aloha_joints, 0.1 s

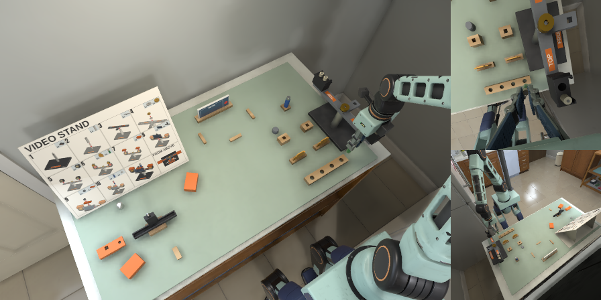R joints 46 18 9 120 -5 42 -33, 352 -250 146, 1 -1 -100, -1 -100 1, 13. Torso joints 376. Base. Camera 169 357 987, 40 -25 -88, -52 -85 0
[0.803, 0.318, 0.165, 2.091, -0.082, 0.728, -0.578, 0.09, 0.376, 0.000, 0.000, 0.000]

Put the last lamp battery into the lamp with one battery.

[0.839, 0.248, 0.166, 1.984, -0.042, 0.911, -0.645, 0.00, 0.376, 0.000, 0.000, 0.000]
